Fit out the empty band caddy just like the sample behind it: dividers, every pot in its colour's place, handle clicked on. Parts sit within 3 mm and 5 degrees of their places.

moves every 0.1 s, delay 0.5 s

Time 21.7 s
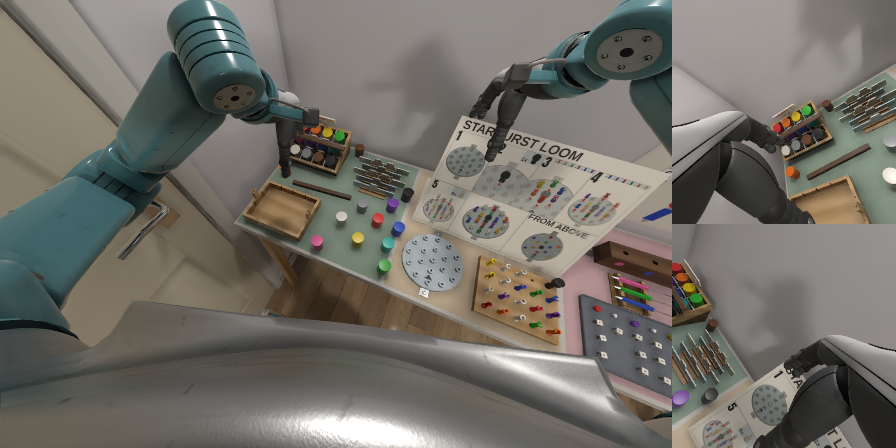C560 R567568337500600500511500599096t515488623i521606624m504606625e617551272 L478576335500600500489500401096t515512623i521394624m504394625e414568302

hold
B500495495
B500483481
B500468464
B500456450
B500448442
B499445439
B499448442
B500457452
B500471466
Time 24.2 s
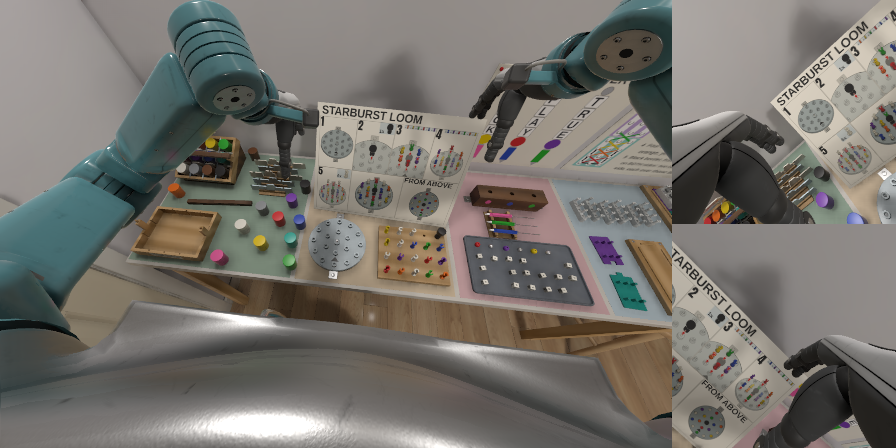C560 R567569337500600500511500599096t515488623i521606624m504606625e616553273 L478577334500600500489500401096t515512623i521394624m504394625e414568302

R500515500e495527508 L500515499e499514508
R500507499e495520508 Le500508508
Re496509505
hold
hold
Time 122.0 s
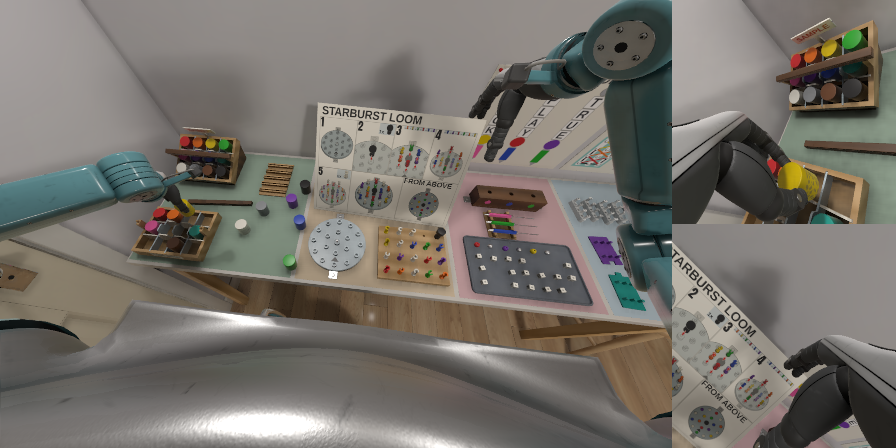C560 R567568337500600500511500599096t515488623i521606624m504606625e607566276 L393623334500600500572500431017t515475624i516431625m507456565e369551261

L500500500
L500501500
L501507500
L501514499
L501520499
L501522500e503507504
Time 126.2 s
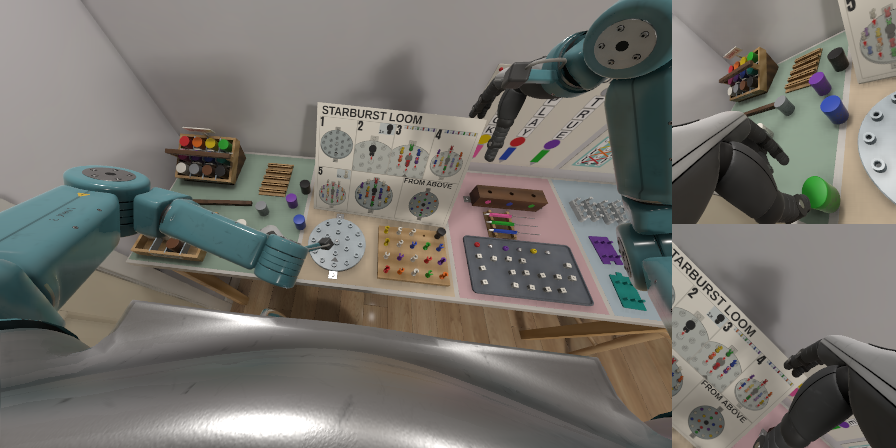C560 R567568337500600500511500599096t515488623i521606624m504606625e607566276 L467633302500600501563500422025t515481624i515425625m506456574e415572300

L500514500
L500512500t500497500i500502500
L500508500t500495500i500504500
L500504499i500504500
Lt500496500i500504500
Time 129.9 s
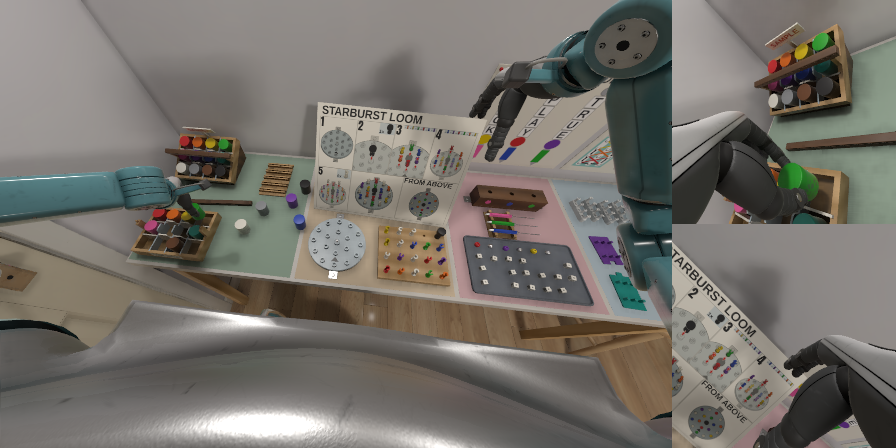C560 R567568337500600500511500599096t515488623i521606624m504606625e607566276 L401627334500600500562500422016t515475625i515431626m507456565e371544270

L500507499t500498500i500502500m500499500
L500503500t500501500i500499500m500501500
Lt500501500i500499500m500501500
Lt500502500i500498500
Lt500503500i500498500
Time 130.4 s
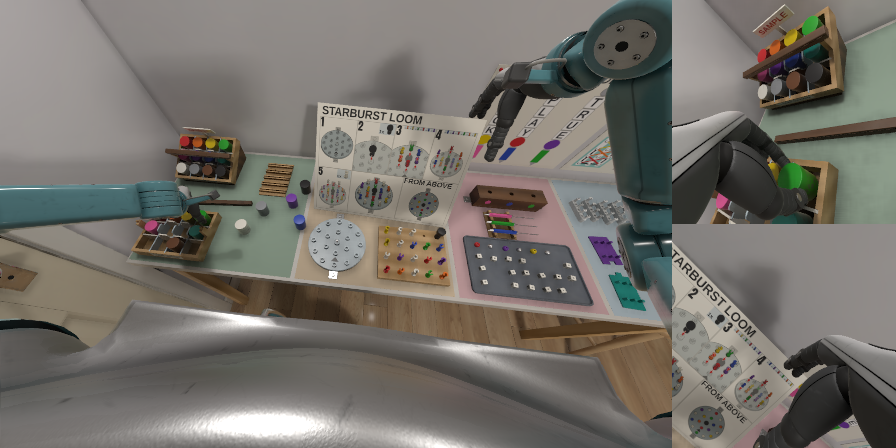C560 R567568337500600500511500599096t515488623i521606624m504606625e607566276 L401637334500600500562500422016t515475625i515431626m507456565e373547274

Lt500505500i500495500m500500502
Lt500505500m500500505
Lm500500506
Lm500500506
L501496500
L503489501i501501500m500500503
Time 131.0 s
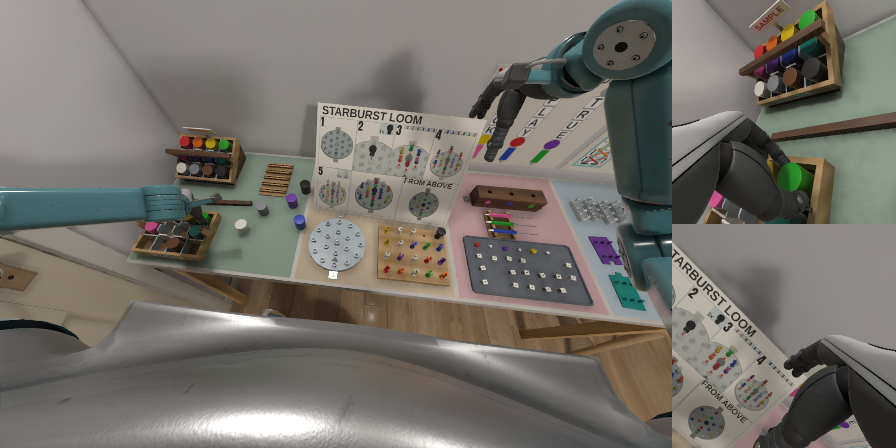C560 R567568337500600500511500599096t515488623i521606624m504606625e607566276 L401639334500600500562500422022t515479625i515427626m507457565e374547274

L512483504
L526480508
L537482511
L544488513499500500500
L547494514e526505535
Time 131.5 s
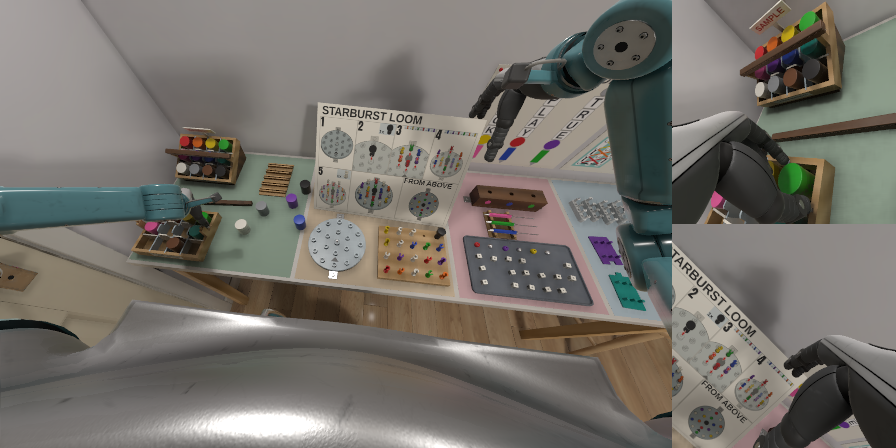C560 R567568337500600500511500599096t515488623i521606624m504606625e607566276 L402637334500600500562500422027t515482625i515424626m507457573e373547274

L548498514e530506535
L548500514e533508533
L549502514e536510530
L548503514e537510527
L547504514e538509524
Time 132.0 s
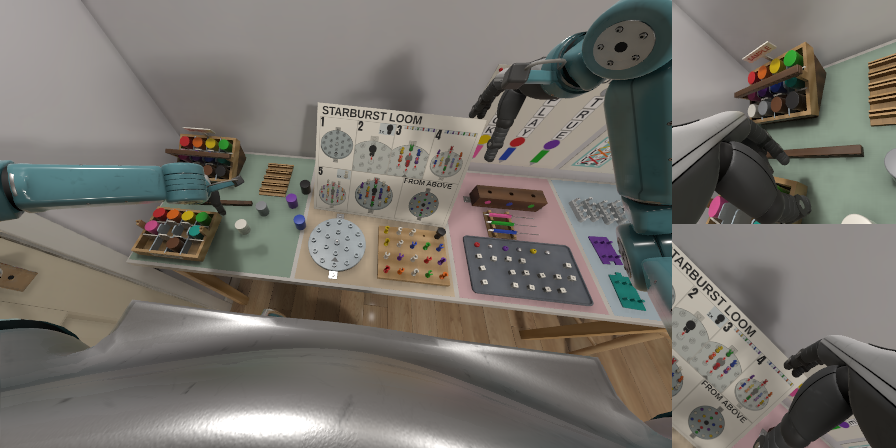C560 R567568337500600500511500599096t515488623i521606624m504606625e607566276 L421629340500600500562500422026t515482625i516425626m507457574e381548286

L545505513e539510521
L543506512e538510517
L536508510e534509512
L526509508
L515508504
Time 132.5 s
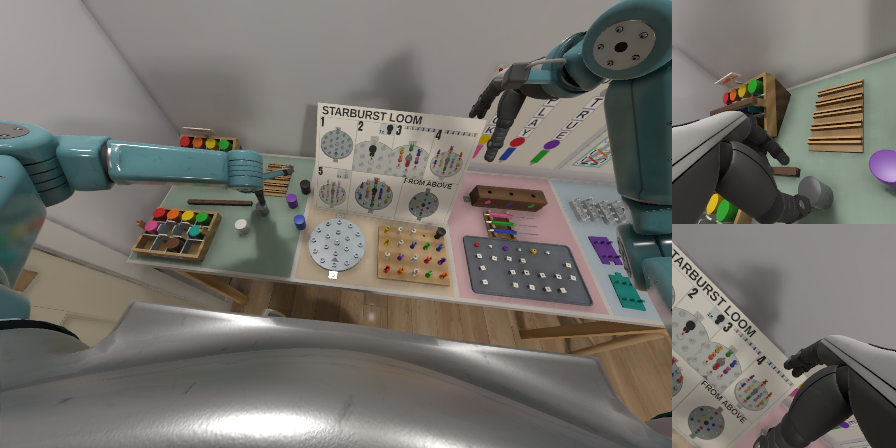C560 R567568337500600500511500599096t515488623i521606624m504606625e607566276 L447630348500600499563500422026t515482625i516425626m507457574e401553302

L506504501
hold
hold
hold
L500506501
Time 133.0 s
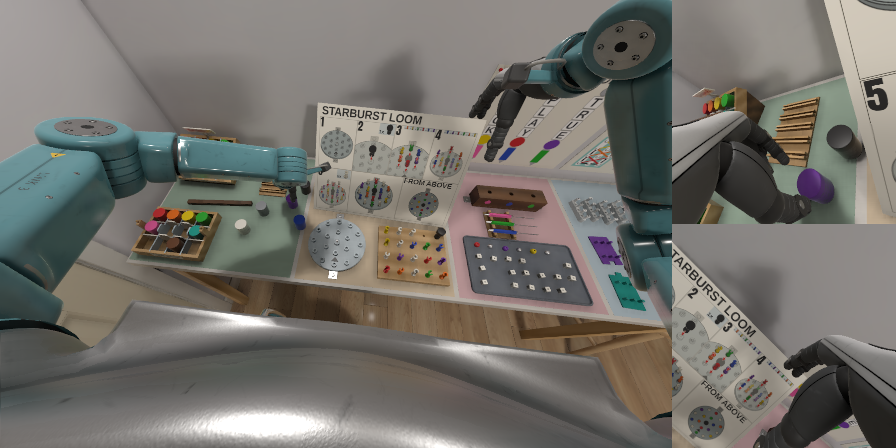C560 R567568337500600500511500599096t515488623i521606624m504606625e607566276 L464634353500600499563500422026t515482625i516425626m507457574e417558308

L499512501
L499514501
L500513500t501496500i500504500
L501508500t501494500i500507500
L500504500t500494500
Lt500495500i500507500
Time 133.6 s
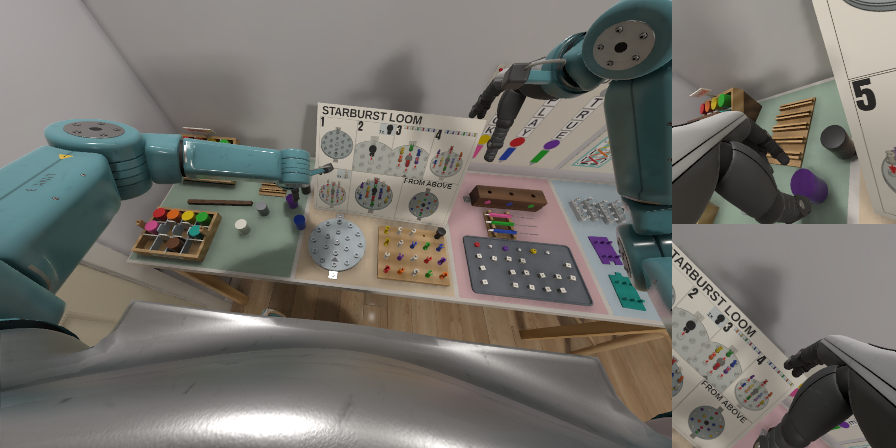C560 R567568337500600500511500599096t515488623i521606624m504606625e607566276 L464636353500600500562500422026t515482625i516425626m507457574e418559308

Lt500498500
Lt500496499i500505499m500500499
Lt501493498i501507497m500500497
L500499500i501507498
L499491499t501491498i501509498m500500497
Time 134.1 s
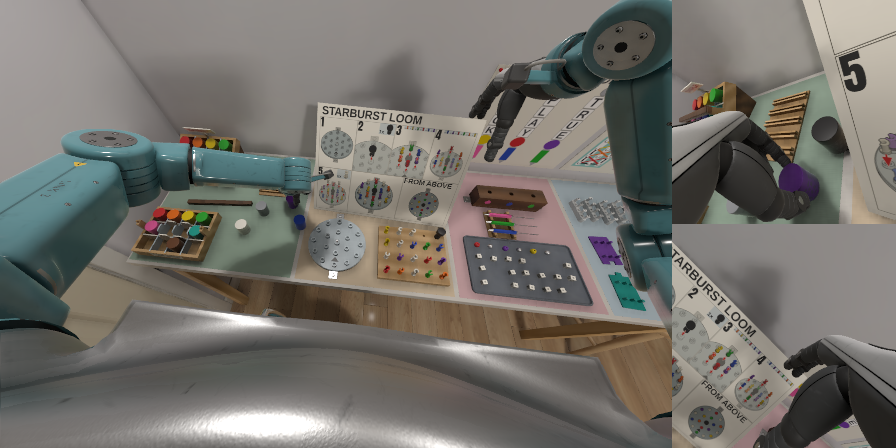C560 R567568337500600500511500599096t515488623i521606624m504606625e607566276 L464641353500600500562500422018t515477625i516431626m507457574e419561307

L495481498t500491499m500500497
L484472495m500500497e478481499
L472468492e467477495
L462473488m500500497e459479487
L455480486e455483480
L451487485e455486475
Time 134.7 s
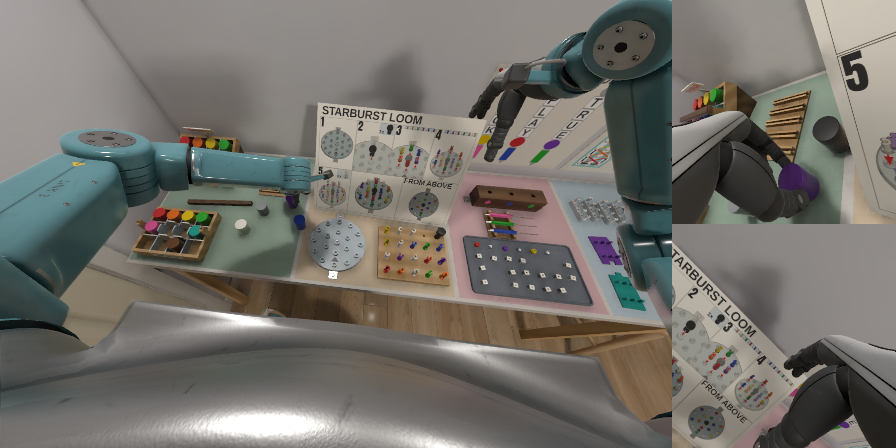C560 R567568337500600500511500599096t515488623i521606624m504606625e607566276 L464638353500600500562500422017t516476624i515433626m507457571e417559307

L450492485m500499498e457488471
L449495485e459488467
L448498484e462490464
L448500483e465491461
L449501483e469491459
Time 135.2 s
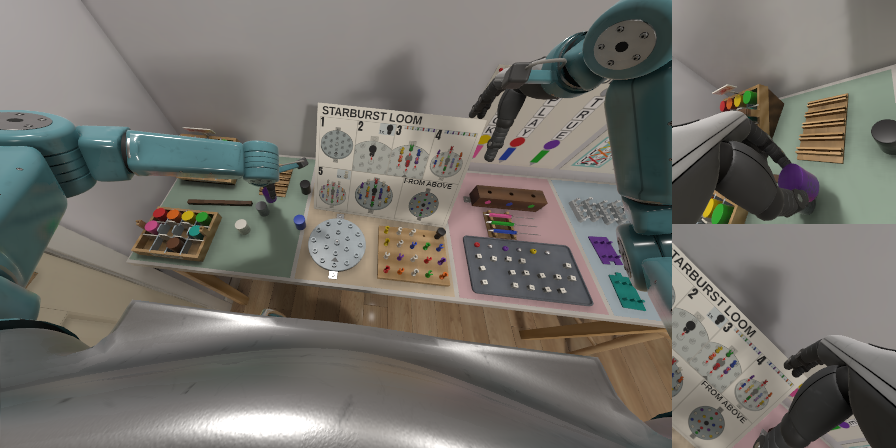C560 R567568337500600500511500599096t515488623i521606624m504606625e607566276 L445624347500600500562500422017t515476625i515433626m507457566e395549299

L450501484
L450502484
L451503485
L452503486
L454504485
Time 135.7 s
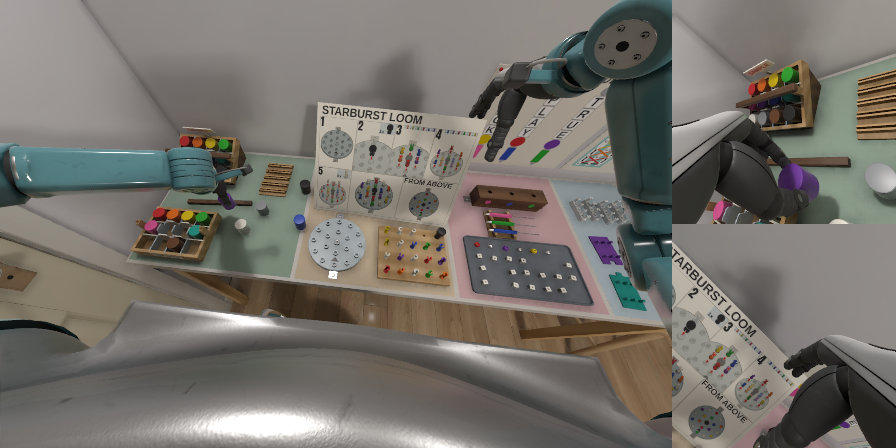C560 R567568337500600500511500599096t515488623i521606624m504606625e607566276 L417622338500600500562500422017t515476625i515433626m507456565e376544279

L457506486
L466507490
L478508493
L489505496
L496502499
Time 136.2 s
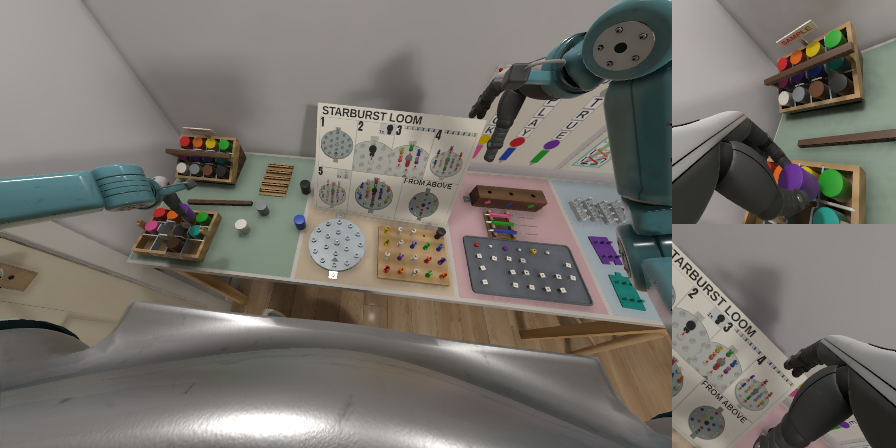C560 R567568337500600500511500599096t515488623i521606624m504606625e607566276 L391624330500600500562500422017t515476625i515433626m507456565e366540258

hold
hold
hold
hold
L501500500
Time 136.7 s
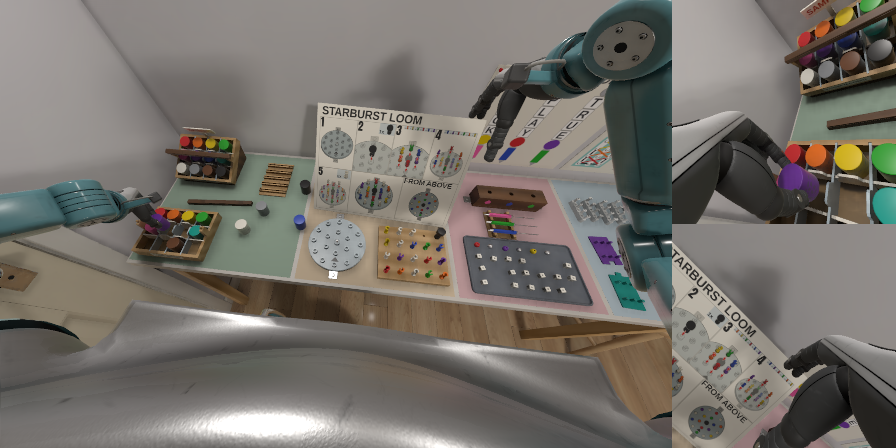C560 R567568337500600500511500599096t515488623i521606624m504606625e607566276 L378627326500600500562500422017t515476625i515433626m507456565e365539252

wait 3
L500507501
L500514501
L500520500
L500521500
L500518500
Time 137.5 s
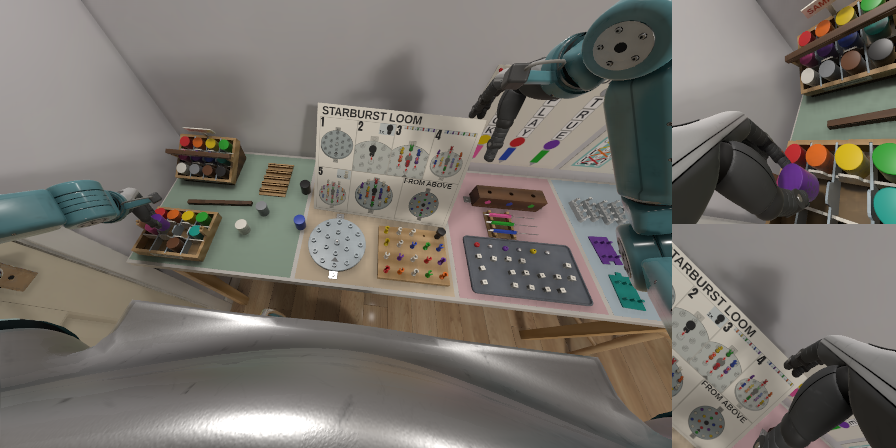C560 R567568337500600500511500599096t515488623i521606624m504606625e607566276 L378627326500600500562500422017t515476625i515433626m507456565e365539252

L500512500t500493499i500506499
L500507500t500498500i500502500
L500503500t500501500i501500500
Lt500502500i500499500
Lt500502500i500498500
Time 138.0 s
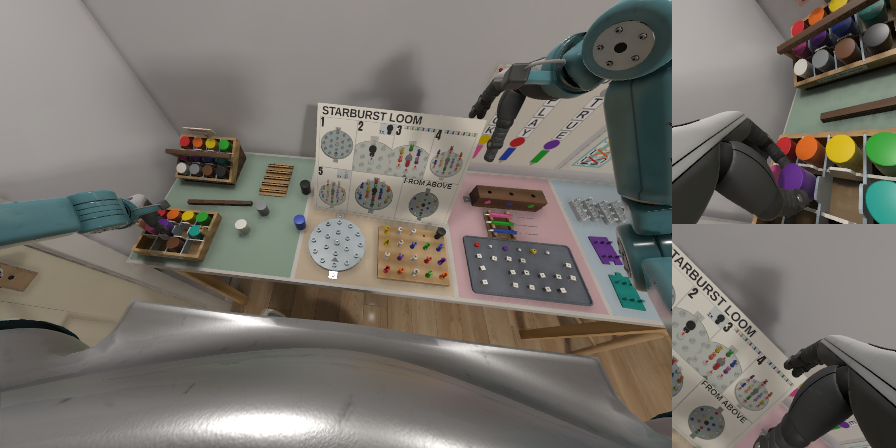C560 R567568337500600500511500599096t515488623i521606624m504606625e607566276 L378636326500600500562500422017t515476625i515433626m507456565e366542257

Lt500503500i500498500
Lt500506500i500494500m500500502
Lt501507499i501492499m500501505
Li501492499m500500506
Lt501500500i500497500m499500506
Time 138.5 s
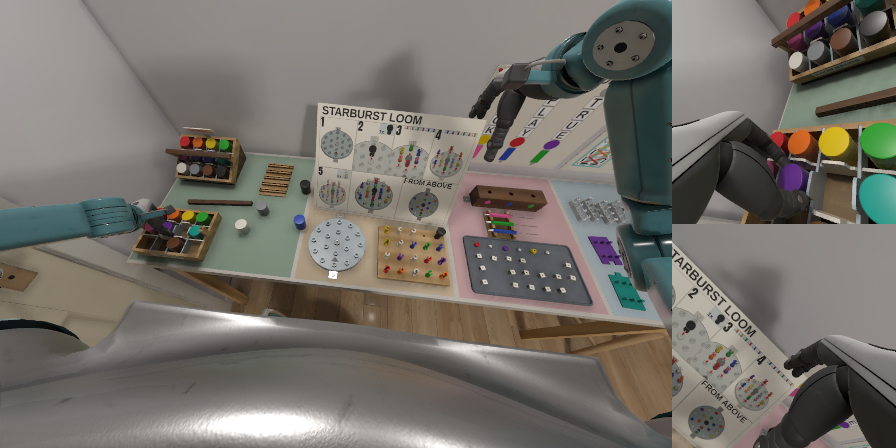C560 R567568337500600500511500599096t515488623i521606624m504606625e607566276 L378639326500600500562500422019t515478625i515431626m507456565e367542258

Lt500498500i500501500m499500504
Li499502500m500500503
hold
Lm500500501
Li500501500
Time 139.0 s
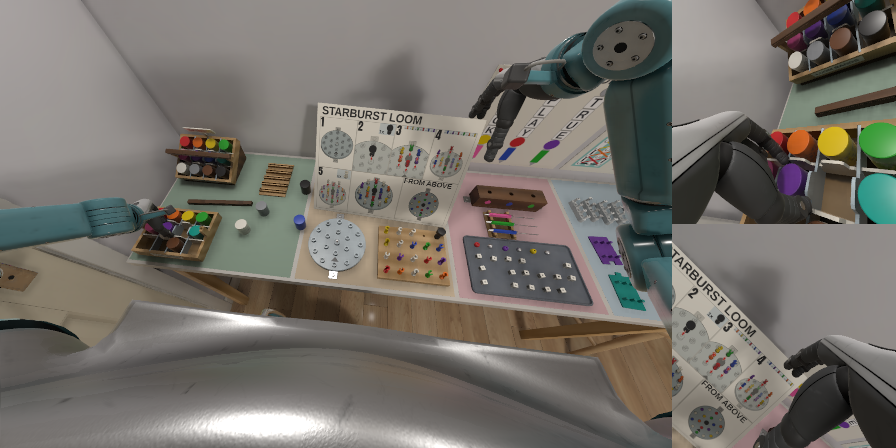C560 R567568337500600500511500599096t515488623i521606624m504606625e607566276 L378639326500600500562500422030t515484624i516423625m507456570e367542258

L501499500
L503491500
L508481501
L522476502
L537476503
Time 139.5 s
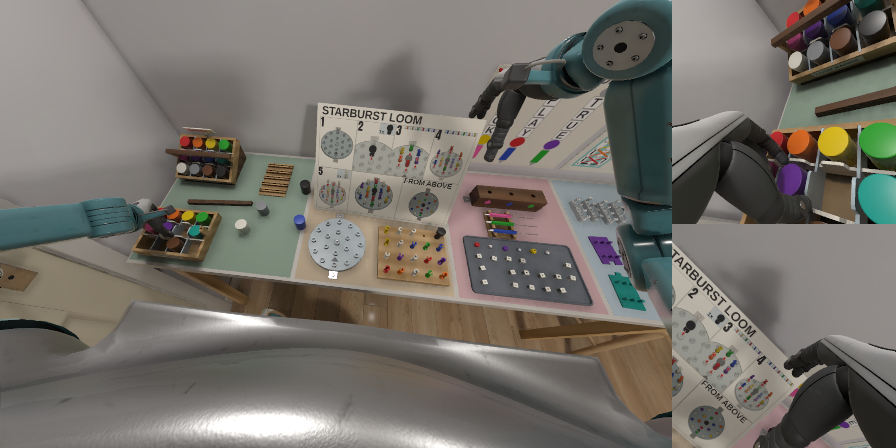C560 R567568337500600500511500599096t515488623i521606624m504606625e607566276 L378639326500600500562500422027t515482624i515424625m506456574e367542258

L547481504
L552487505e509504529
L554493504
L555495505
L556499504
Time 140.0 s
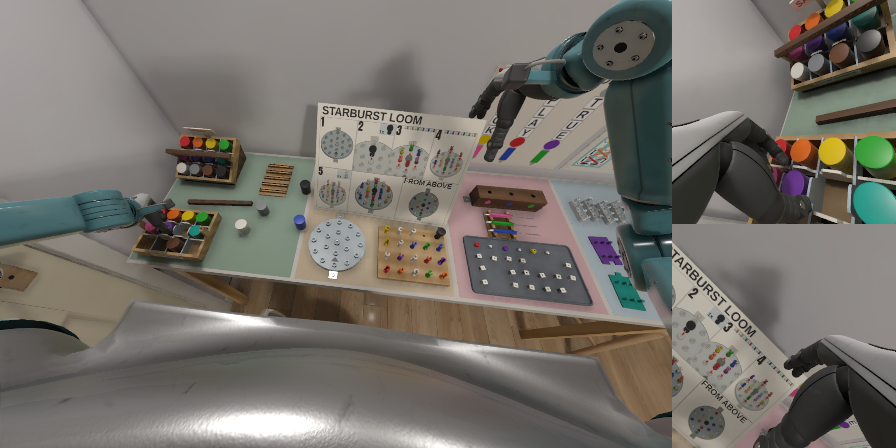C560 R567568337500600500511500599096t515488623i521606624m504606625e607566276 L385631326500600500562500422027t515482624i515425625m506456574e367541258

L556500504
L555502504e533511543
L555503504e536511541
L554503505e540513537
L553504504e542514533
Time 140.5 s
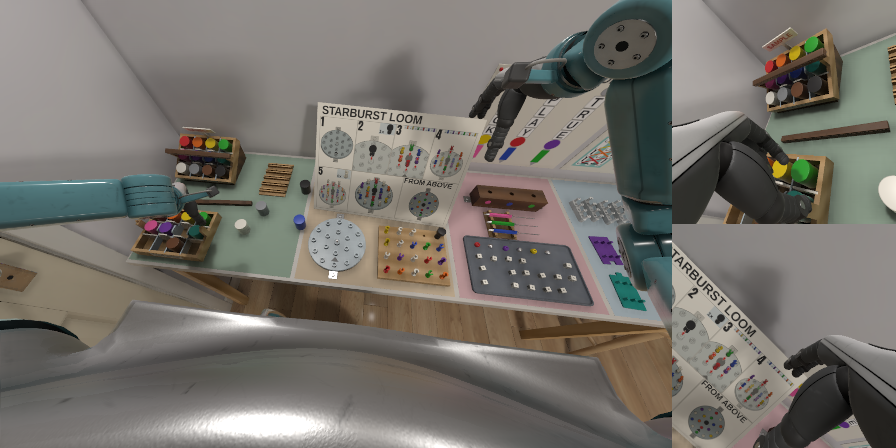C560 R567568337500600500511500599096t515488623i521606624m504606625e607566276 L413625329500600500562500422027t515482624i515425625m506456574e375545277

L552505504e544515528
L551507504e544516523
L549509504e544514519
L545512503e542513514
L533513503e532512508
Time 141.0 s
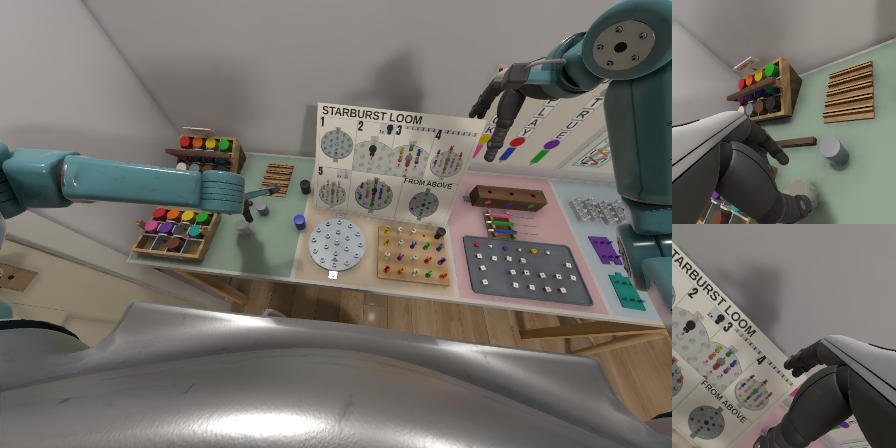C560 R567568337500600500511500599096t515488623i521606624m504606625e607566276 L443626331500600500562500422027t515482624i515425625m506456574e395552298

L520514501e520510503
L509509500501500499500
L503503500
hold
hold
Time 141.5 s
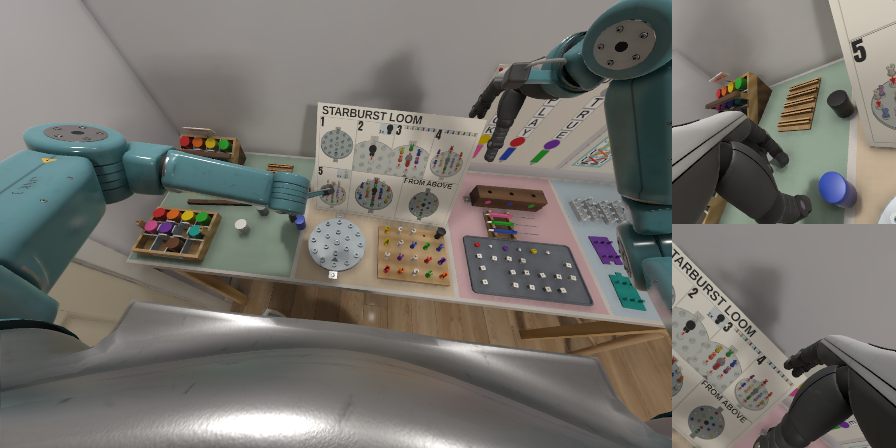C560 R567568337500600500511500599096t515488623i521606624m504606625e607566276 L469631333500600499562500422027t515482624i515425625m506456574e417560307

hold
hold
L499500500
hold
L499500500
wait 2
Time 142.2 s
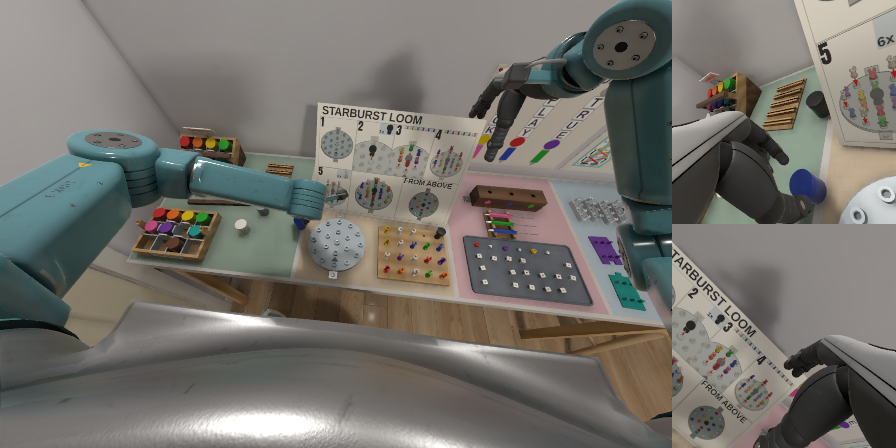C560 R567568337500600500511500599096t515488623i521606624m504606625e607566276 L472634333500600500563500422027t515482624i515425625m506456574e420562307

hold
L500506501
L499511501
L499514500
L500512500t500498500i500502500
L500508500t500496500i500504500
L501504500t500496500i500504500
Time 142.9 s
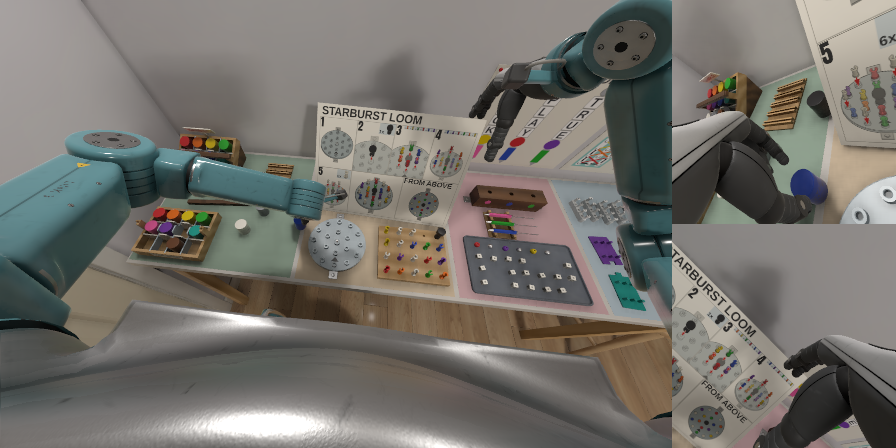C560 R567568337500600500511500599096t515488623i521606624m504606625e607566276 L472635334500600500563500422027t515482624i515425625m506456574e420562307

Lt500496500i500504500
Lt500496500i500504500
L500500500i500504500
Lt500496500i500504500
L499499500t500498500i500502500
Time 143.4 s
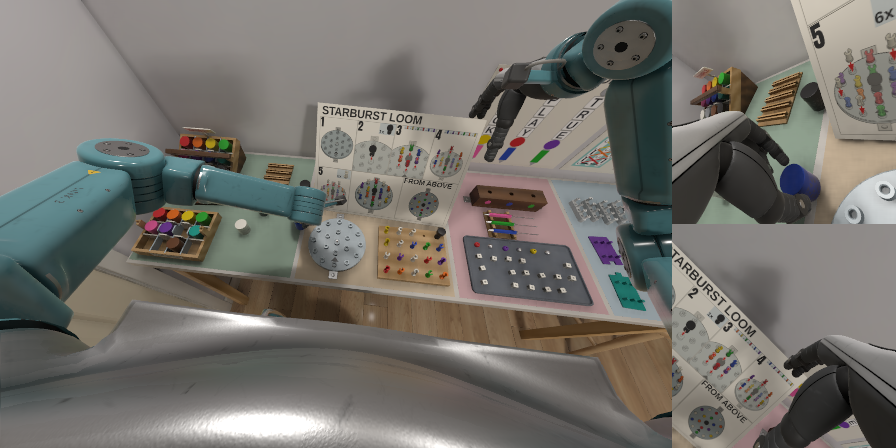C560 R567568337500600500511500599096t515488623i521606624m504606625e607566276 L472640334500600500563500422023t516480624i515427625m506456574e421565306

L495493499t500495499i501506499m500500498
L489486499m500500497
L477481498t500493498i501508498m500500497e476484498
L465479496t500493499m500500497e465480494
L457480495m500500497e458480488
L454482495i500506499m500500497e456482483
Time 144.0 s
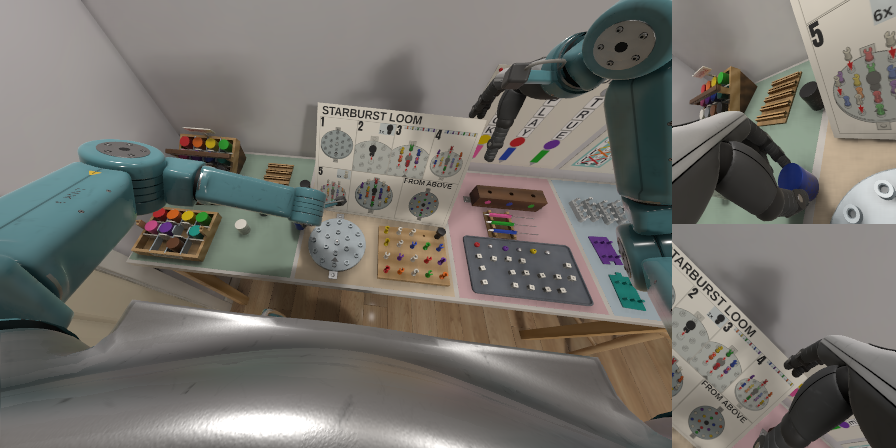C560 R567568337500600500511500599096t515488623i521606624m504606625e607566276 L471639334500600500563500422017t516476624i515431626m506456573e420564306

L452484495e456482478
L451486495m500500497e457482473
L451486495e459482469
L451487495e461483465
L450488495499500501500m500499498e464484461
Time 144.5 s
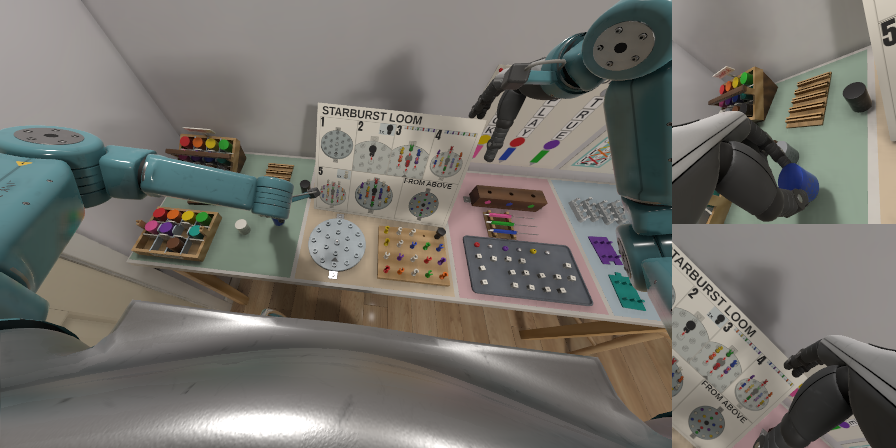C560 R567568337500600500511500599096t515488623i521606624m504606625e607566276 L453629332501600501563500422017t515476624i516432625m506456568e401555301

L450489495e468485458
L451491495
L452493495
L453496495
L454501495
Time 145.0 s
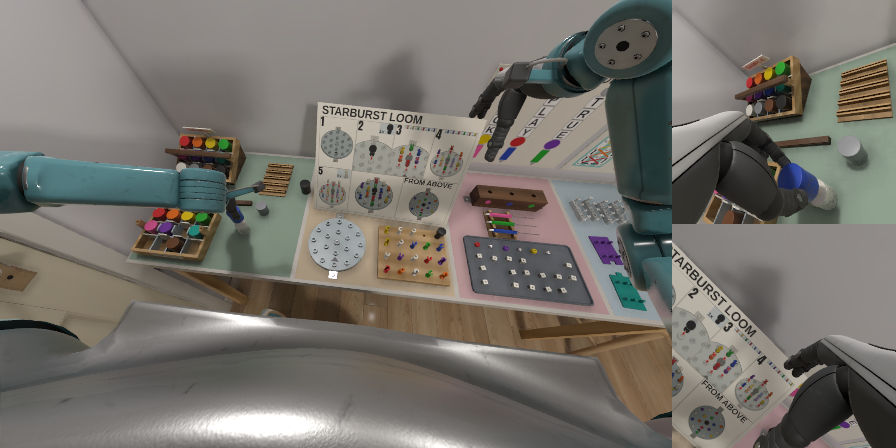C560 R567568337500600500511500599096t515488623i521606624m504606625e607566276 L426621329500600500562500422017t515475624i515432625m506456565e379545283

L458509495
L464516496
L477519498
L489519499
L496511500
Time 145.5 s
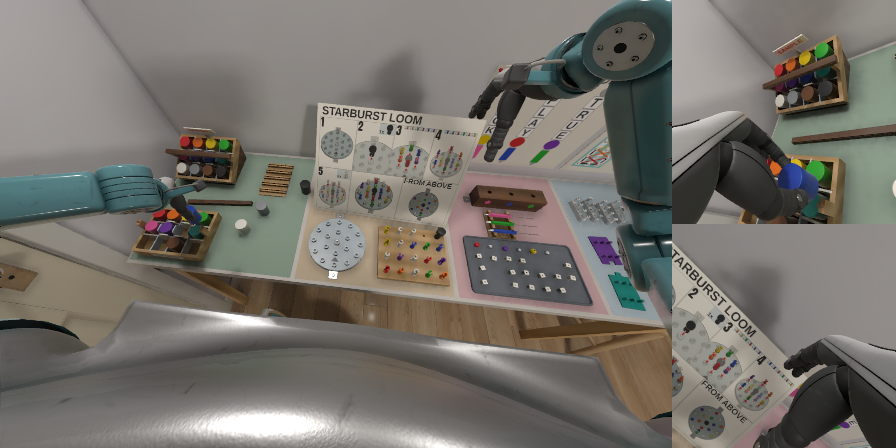C560 R567568337500600500511500599096t515488623i521606624m504606625e607566276 L400619326500600500562500422017t515475624i515432625m506455564e367540260

L499504500
hold
hold
L500507500
L501514500
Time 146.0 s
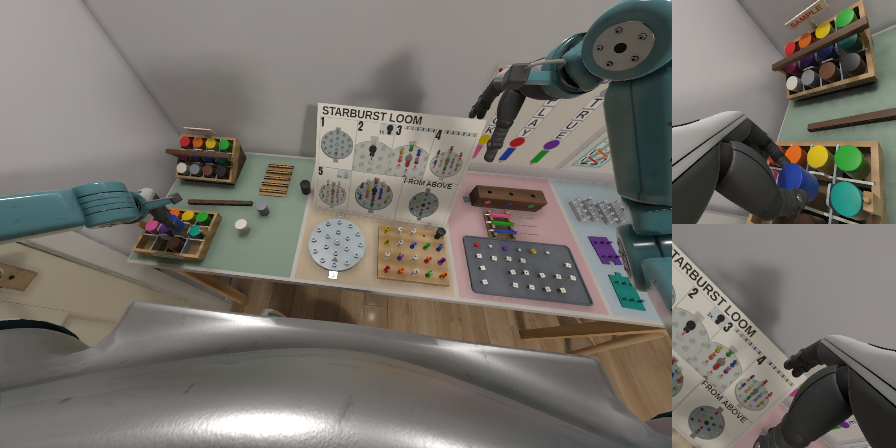C560 R567568337500600500511500599096t515488623i521606624m504606625e607566276 L389627325500600499562500422017t515475624i515432625m506455564e366540256

L501520499
L500521500
L500518500
L500512500t501495499i501505499
L500507500t500498500i500502500
L500503500t500501500i500499500
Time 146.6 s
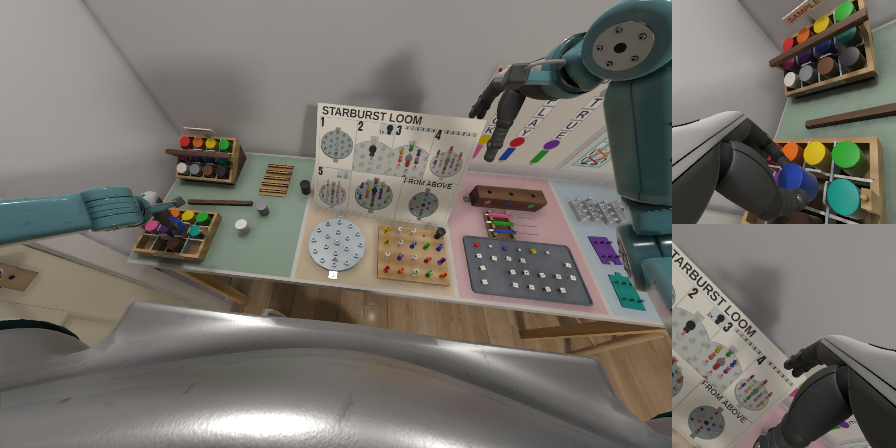C560 R567568337500600500511500599096t515488623i521606624m504606625e607566276 L389632325500600500562500422017t515475624i515432625m506455564e367542259

Lt500502500i500499500
Lt500502500i500498500
Lt500503500i500498500
Lt500507500i500494500m500500502
Lt501508500m500501505
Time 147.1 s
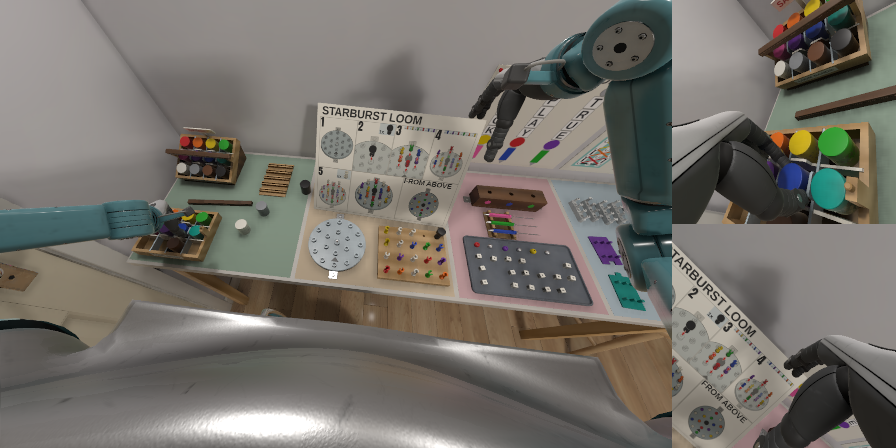C560 R567568337500600500511500599096t515488623i521606624m504606625e607566276 L389639325500600500562500422018t515476625i515431626m506455564e368544262

Lt501507500i500497500m500500506
Lt501503500m500500506
Lt500499500m500500505
hold
L500496500t500498500
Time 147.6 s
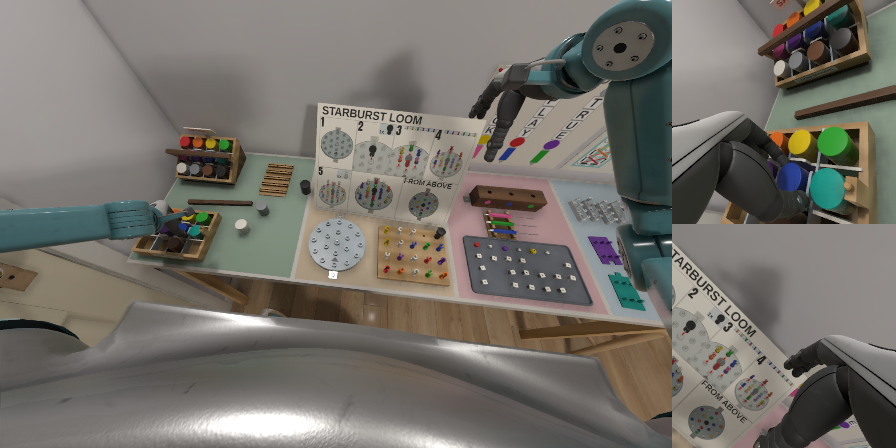C560 R567568337500600500511500599096t515488623i521606624m504606625e607566276 L389639325500600500562500422024t514480624i515426626m506455565e368544262

L501487500m500500501
L506477501i500501500
L515468502
L528469503
L541481505e506499522
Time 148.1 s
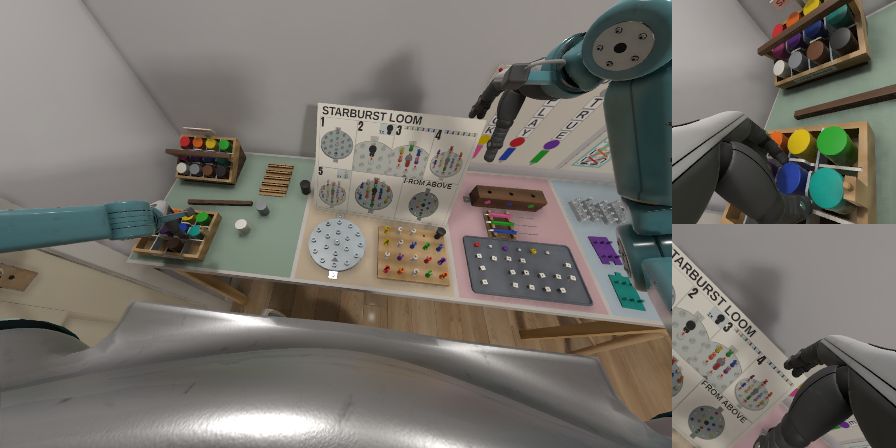C560 R567568337500600500511500599096t515488623i521606624m504606625e607566276 L389639325500600500562500422028t515483624i515424626m506456573e368544262

L549496506
L551506507500500500500
L550513505
L547516505
L540517505
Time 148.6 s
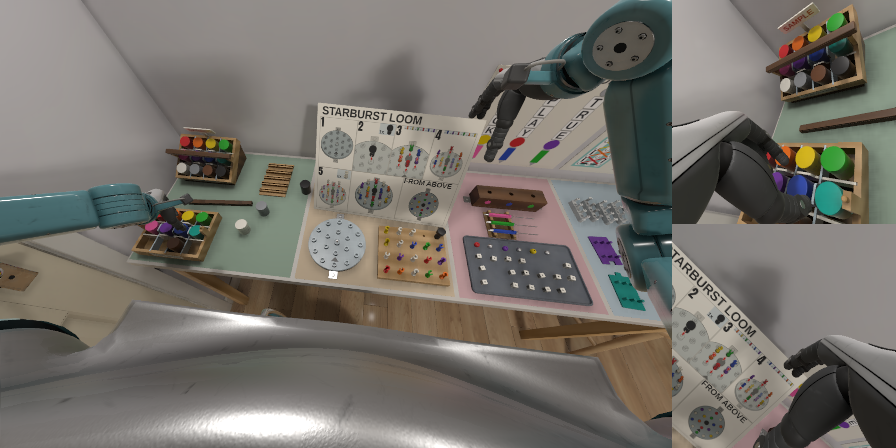C560 R567568337500600500511500599096t515488623i521606624m504606625e607566276 L398625326500600500563500422027t516482624i515425626m506456574e368542264

L527516504
L515512502
L506506500
hold
hold
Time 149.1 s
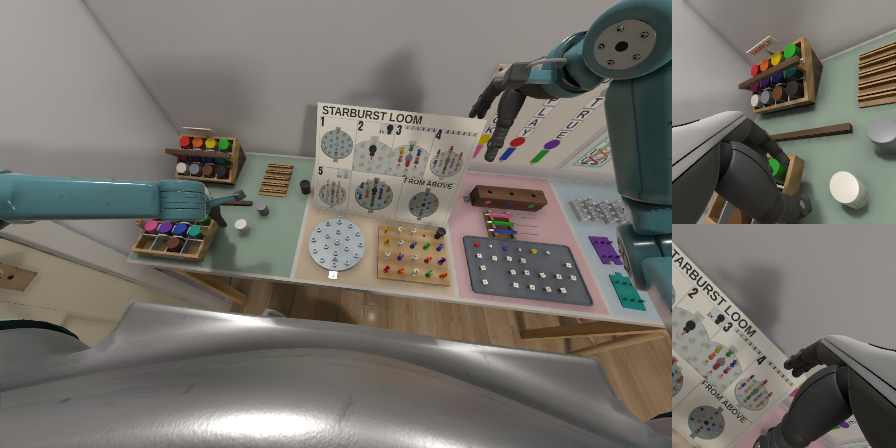C560 R567568337500600500511500599096t515488623i521606624m504606625e607566276 L424630329500600500562500422027t516482624i515425626m506456574e381550285

L500506499e502500502
L501512499e504503503
L501513500e505506503
L500512500t499498500i500504500e504506502
L500508500t499495500i500506500
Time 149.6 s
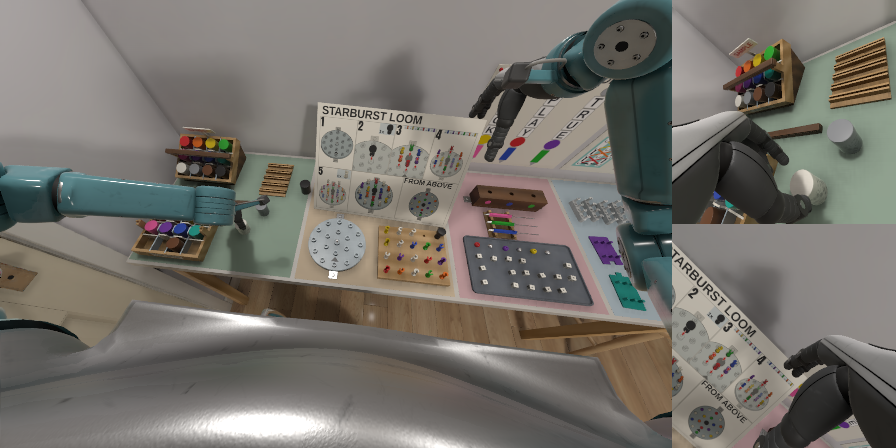C560 R567568337500600500511500599096t515488623i521606624m504606625e607566276 L430634329500600500563500422027t516482624i515425626m506456574e385552288

L500504500i500506500
Lt500496500i500507500
Lt500496500i500507500
Lt501500500i500502499
Lt501496499i501505498
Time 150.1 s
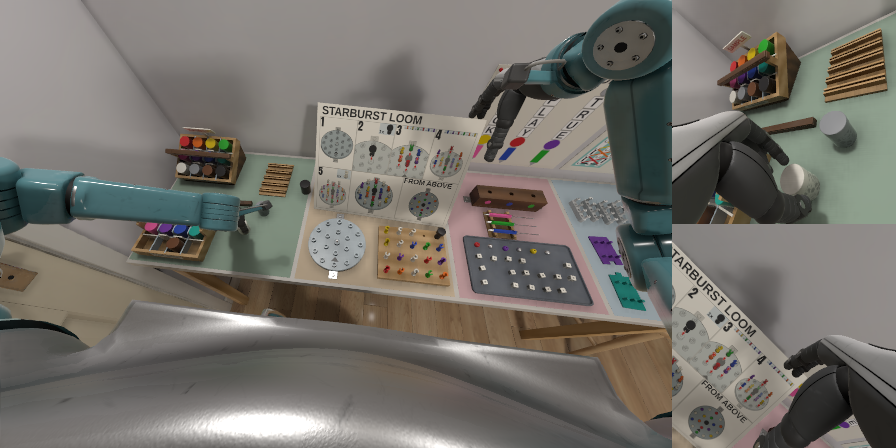C560 R567568337500600500511500599096t515488623i521606624m504606625e607566276 L430640329500600500562500422024t515481624i515427626m506456574e387554290

L500499500t501493499i501507498m500500497
L499490500
L495479501t500493499m500500497
L485470503m500500497
L473465505m500500497
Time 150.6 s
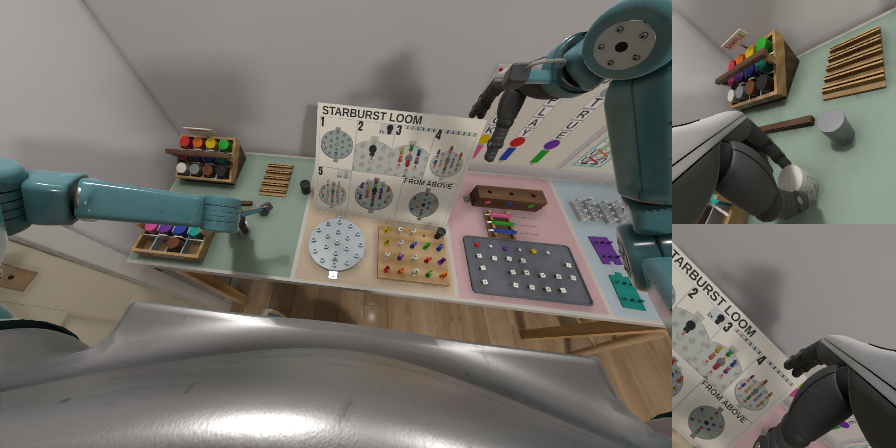C560 R567568337500600500511500599096t515488623i521606624m504606625e607566276 L430640329500600500562500422019t515478625i515433626m506456574e387555290

L461470507m500500497
L452480509
L447489511m500500497
L446495508
L447499495
